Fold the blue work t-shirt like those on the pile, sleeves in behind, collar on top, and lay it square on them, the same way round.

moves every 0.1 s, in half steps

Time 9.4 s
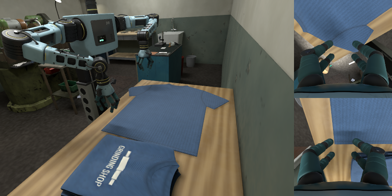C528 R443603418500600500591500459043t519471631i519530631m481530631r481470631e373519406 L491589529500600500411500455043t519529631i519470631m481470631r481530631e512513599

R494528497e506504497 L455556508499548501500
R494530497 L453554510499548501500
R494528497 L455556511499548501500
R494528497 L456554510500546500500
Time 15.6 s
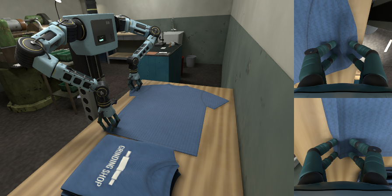C528 R441631414500600500591500459024t519481631i519521631m481521631r481479631e382527405 L469630533500600500409500541025t519519631i519478631m481478631r481521631e512536582

R506502497t500505500i500495500r500505500 L507504499t500495500i500505500m500505500r500495500
R506502497t500505500i500500501m500501500r500505500 L507504499t500495500i500505500m500505500r500495500
R504502499t500505500i500501500r500505500 L507504499t500495500i500505500m500505500r500495500
R506502497t500505500r500505500 L507504499t500495500i500505500m500505500r500495500
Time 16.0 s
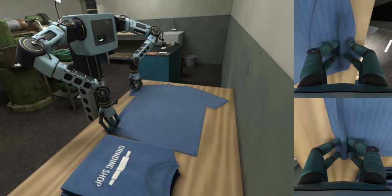C528 R442631414500600500591500459015t519487631i519518631m481518631r481484631e383527405 L470630532500600500409500541015t519514631i519482631m481482631r481516631e512536582

R507502499t500505500r500505500 L507504499t500495500i500505500m500505500r500495500
R508502497t500505500r500504500 L507504499t500495500i500505500m500505500r500495500
R507502499t500505500r500504500 L507504499t500495500i500505500m500505500r500495500
R507502499t500505500r500504501 L507504499t500495500i500505500m500505500r500495500
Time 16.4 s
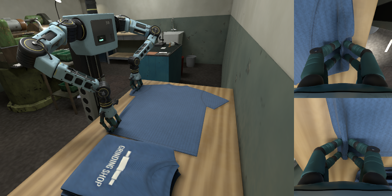C528 R443631413500600500591500459010t519492631i519519631m481520630r481489631e384527405 L471630532500600500409500541005t519508631i519487631m481487631r481511631e512536582

R507502499t500505500r500504501 Lt500495500i500505500m500505500r500495500
Rt500505500r500505500 L503504500t500494500i500505500m500505500r500495500
Rt500505500r500506500 Lt500499500i500506500m500506500r500494500
Rr500506499 Lt500500499i500502499m500507499r500493499
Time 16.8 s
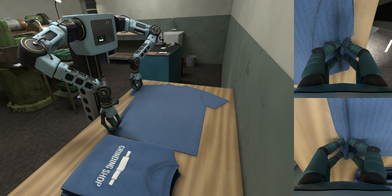C528 R443631413500600500591500459006t519498632i519520631m481521631r481494631e385528405 L472630532500600500409500541000t519505633i519489632m481490632r481508632e512535582

Rr500506499 Lm500508499r500492499
Rt500509495i500487496m500488497r500512494 Lt500488495i500515493m500514493r500486493
Rt500516490i500475490m500475490r500522486 Lt500480490i500526486m500526485r500474484
Rt500521485i500467482m500467483r500528478 Lt500474485i500535478m500535476r500466475
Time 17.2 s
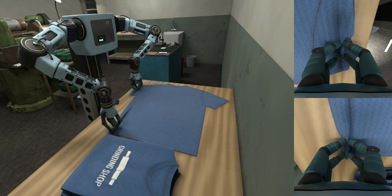C528 R444631413500600500591500459000t519501630i519518630m481517630r481500630e385528405 L472630531500600501409500541000t519505632i519490632m481491633r481507632e512535582

Rt500520486i500468483m500470484 Lt500475485m500534476
Rt500520487r500526480
hold
hold
Lm500534477
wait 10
R501500501 L501498501
R501496501 L503492500
R501494501500500503500 L506482500
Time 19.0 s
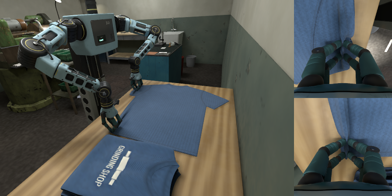C528 R444631413500600500591500459000t519501630i519517630m481517630r481501629e385528405 L472630531500600500409500541000t519505632i519490632m481491632r481507632e512535582

R503490500 L507474499
R503488500 L510468496500500503500
R503486500501500501500 L510464496
R503486500501500501500 L514460494
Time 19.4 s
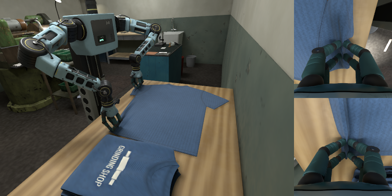C528 R444629413499600501591501459000t519501630i519517630m481517630r481501629e385527404 L474625530499600500409499541000t519505632i519490632m481491632r481507632e513532584

R504486499501500504500 L518458493503500503500
R508484497 L524456490
R510482496501500504500 L528454489501500504500
R513482496 L534454486501500504500
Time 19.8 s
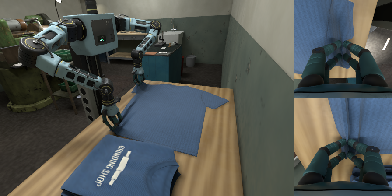C528 R446626412497600501591504459000t519501630i519517630m481517630r481501629e385527404 L478617529497600501409497541000t519505632i519490632m481491632r481507632e514527585

R513482496501500504500 L538452485
R516484496 L544454482501500504500
R517484494501500504500 L548456480
R518484493501500504500 L554458478501500504500
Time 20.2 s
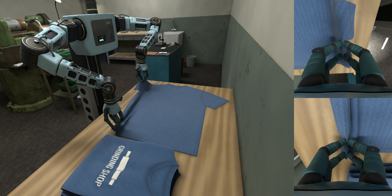C528 R448624411495600502591506459000t519501630i519517630m481517630r481501629e387527404 L485610526495600502409494541000t519505632i519490632m481491632r481507632e515521587

R520484492501500504500 L557462475501500504500
R520486492501500504500 L562466472503500503500
R523488492 L567470470503500503500
R523490492501500504500 L569476470503500503500
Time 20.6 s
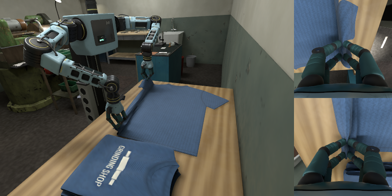C528 R452622409493600503591508459000t519501630i519517630m481517630r481501629e390527404 L495605521493600504409492541000t519505632i519490632m481491632r481507632e515518587

R524492490501500504500 L571482469501500504500
R524494490501500504500 L571490469501500504500
R527494490501500504500 L572496468501500504500
R527496490501500504500 L571504469
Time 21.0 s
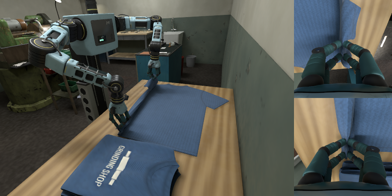C528 R456621408490599504591511460000t519501630i519517630m481517630r481501629e394528404 L507603516490599505409489541000t519505632i519490632m481491632r481507632e515517584

R524498490501500504500e537502503 L569508470500500503500e504506465
R523502492 L565516472500500503500e502510462
R520502492501500504500 L564520473500500503500e500514460
R520504492 L559526475500500503500e499520459
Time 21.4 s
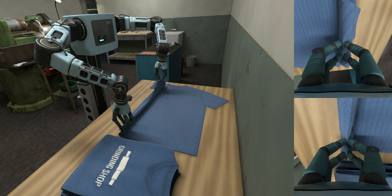C528 R460622406488599506590514459000t519501630i519517630m481517630r481501629e400528405 L518606511487599506410486541000t519505632i519490632m481491632r481507632e516519578

R518506493501500504500 L555530476501500501500
R517508494 L550534479501500501500
R516508496501500504500 L545534480501500501500
R513508496 L540536483500500503500
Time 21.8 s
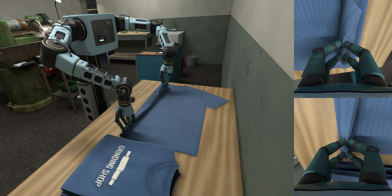C528 R462623405486599506590516460000t519501630i519517630m481517630r481501629e404529406 L525611507486599507410484541000t519505632i519490632m481491632r481507632e515523571

R513508496 L534538486500500503500
R510508496500500503500 L528538489
R508508497 L524538490501500501500
R506508500500500503500 L520536492
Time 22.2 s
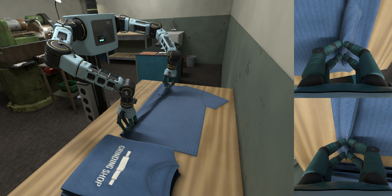C528 R465624404484598507590518460000t519501630i519517630m481517630r481501629e407531407 L531618505483598508410482540000t519505632i519490632m481491632r481507632e514528565

R504508499500500503500 L517534494501500501500
R503508500 L513530496
R503506500501500501500 L508526497
R501504501501500501500 L507522499500500500500
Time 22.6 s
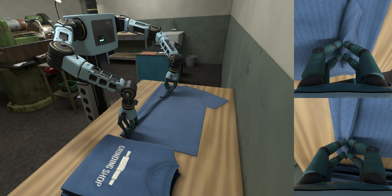C528 R465626403483598508590519460000t519501630i519517630m481517630r481501629e409532407 L533623504482598508411481540000t519505632i519490632m481491632r481507632e512532560

R500504500 L504518501
L501512501
L501506501500500500500
R500498503 L500502503
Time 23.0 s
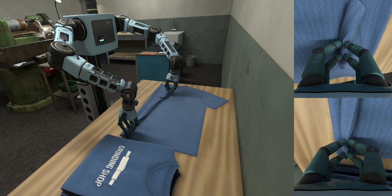C528 R465627403482598508590519460000t519501630i519517630m481517630r481501629e410532408 L534625504482598508411480540000t519505632i519490632m481491632r481507632e511534558

hold
hold
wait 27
R497502503 L500504500
R494504503 L503508500
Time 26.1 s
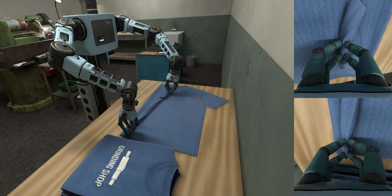C528 R465627403482598508590519460000t519501630i519517630m481517630r481501629e410532408 L534625503482598508411480540000t519505632i519490632m481491632r481507632e510534558

R494506503 L503510500
R494506503 L503510500
R496506504
R497504503501500501500 L501504501
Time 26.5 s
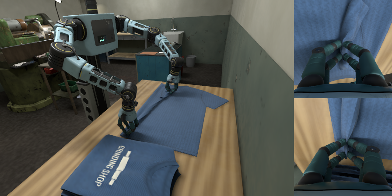C528 R465628403482598508590519460000t519501630i519517630m481517630r481501629e410533408 L535627503482598508411480540000t519505632i519490632m481491632r481507632e509536556

hold
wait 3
Ri500469484 Lt500476485
Rt500515490i500473487m500475488r500521485 Lt500480488i500529482m500529481r500472481
Rt500496497i500489495m500490496r500500496 Lt500498496i500510494m500509493r500492493
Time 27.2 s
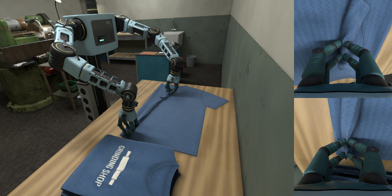C528 R465628403482598509589520460000t519501630i519517630m481517630r481500629e410533408 L535627503482598508411480540000t519505632i519490632m481491632r481507632e509536556

Rt500481500i500506500m500507500r500478501 Lt500515499i500488499m500487499r500515499
Rt500476501i500513502m500513502r500472502 Lt500521500i500480500m500480500r500522500
Rt500473501i500518502m500517502r500470501 Lt500525500i500476500m500476500r500525500
Rt500483501i500511502m500512502r500483501 Lt500514500i500486500m500486500r500515500
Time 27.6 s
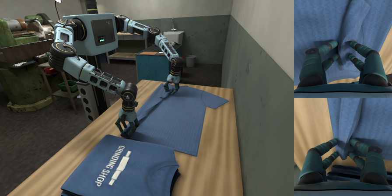C528 R465628403482598509589520460031t519478631i519525631m481525631r481477631e410533408 L535627503482598508411480540033t519525631i519476631m481476631r481524631e509536556

Rt500493500i500504500m500505500r500494500 Lt500505500i500495500m500495500r500505500
Rm500501500 Lt500499500
R500498503 L499498501r500499500
R501498501m500499500 L501498501
hold
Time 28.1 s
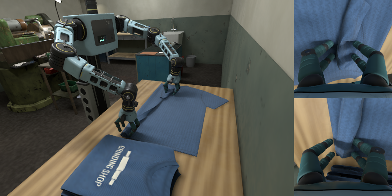C528 R465628403482598509589520460042t519470631i519529631m481529631r481471631e410533408 L535627503482598508411480540043t519529631i519471631m481471631r481529631e509536556

R503498500 L501500501
R504496501 L503498500
R506496500 L504498499
R507494499 L507496499
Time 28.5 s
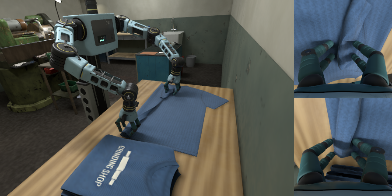C528 R466628403482598509589520460042t519471631i519529631m481529631r481471631e411533408 L536627503482598508411480540043t519529631i519471631m481471631r481529631e509536555

R510494496 L508494497
R513494496 L511494497
R513492496 L513492496
R514490497 L513492496
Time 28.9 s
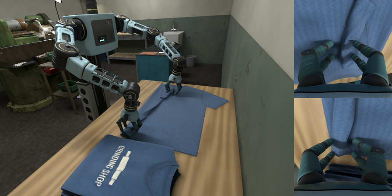C528 R468627402482598509589520460042t519471631i519529631m481529631r481471631e413534409 L538626502482598508411480540043t519529631i519471631m481471631r481529631e508537553

R513490496 L513490496
R513488496497500497500 L511488497499500499500
R513486496497500494500 L508486497497500494500
R513482496496500493500 L508482497496500493500
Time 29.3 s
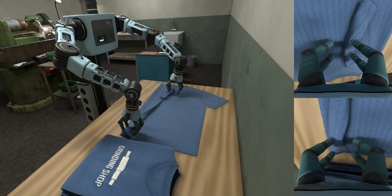C528 R470625401483598508590519460042t519471631i519529631m481529631r481471631e414533409 L540624501483598508410481540042t519529631i519471631m481471631r481529631e507536551

R511478497496500490500 L507480499496500490500
R511474497496500490500 L508476500496500490500
R513470496496500490500 L508472500496500490500
R513466496496500490500 L507468499496500490500
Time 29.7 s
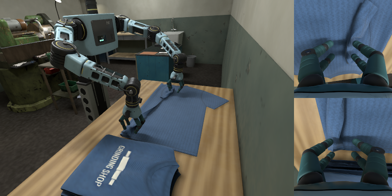C528 R472622400488599506590514460042t519471631i519529631m481529631r481471631e412531408 L542622500488599506410487541042t519529631i519471631m481471631r481529631e510533554

R513462496494500492500 L507464499494500492500
R513458496494500492500 L506460500494500492500
R514454497496500490500 L506456500494500492500
R513452496497500492500e493476493 L506454500497500492500
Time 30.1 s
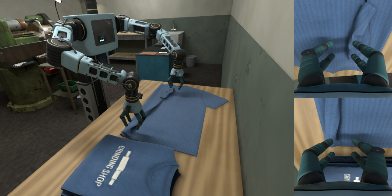C528 R475615399494600503591507459042t519471631i519529631m481529631r481471631e409529407 L543615499494600503409493541042t519529631i519471631m481471631r481529631e512529559

R513448496496500490500 L506452497497500492500
R514446494496500490500 L506450500497500492500
R514444494496500490500 L506448500494500492500
R511454497 L504456501496500493500
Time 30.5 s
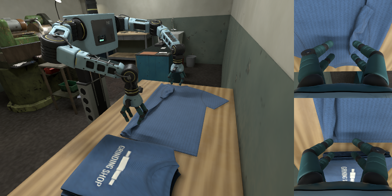C528 R478607398499600501591501459042t519471631i519529631m481529631r481471631e407525405 L545607499499600501409499541042t519529631i519471631m481471631r481529631e514524562

R507470499
R503486500499500499500
hold
hold
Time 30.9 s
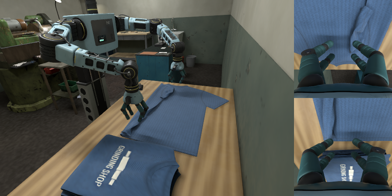C528 R478604397500600500591500459042t519471631i519529631m481529631r481471631e406523405 L545605499500600500409500541042t519529631i519471631m481471631r481529631e514522564

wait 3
L497498503
hold
hold
R497500503 L496498504
R491500508499500499500 L490500507499500499500
R486504514499500496500 L482502510499500496500
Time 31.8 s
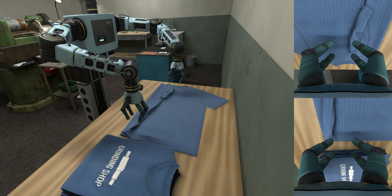C528 R478604397500600500591500459042t519471631i519529631m481529631r481471631e406523405 L545604499500600500409500541042t519529631i519471631m481471631r481529631e515521564

R477508520497500494500 L470506513497500494500
R472512523497500492500 L462510515496500493500
R466516525496500490500 L458514517494500492500e504490530
R463522528496500490500 L453520518496500490500e503488525
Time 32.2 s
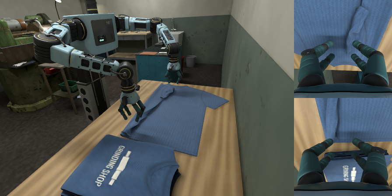C528 R475606400504600498591495459042t519471631i519529631m481529631r481471631e400524404 L540606501504600498409505541042t519529631i519471631m481471631r481529631e515520569

R463526528494500489500 L453526518494500489500
R463532528496500487500 L452530520494500489500
R465536527496500487500 L456534518494500489500
R467538524494500486500 L460538517494500489500
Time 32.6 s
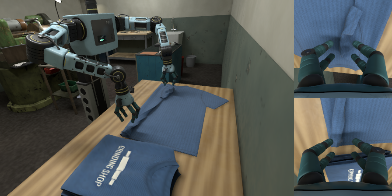C528 R469611404511599495591488460042t519471631i519529631m481529631r481471631e393524404 L533611503511599495410512541042t519529631i519471631m481471631r481529631e516519572

R472540520496500487500 L465540515494500489500
R476542518496500487500 L470542513494500489500
R480544514 L475544511494500492500
R484546510 L482546510
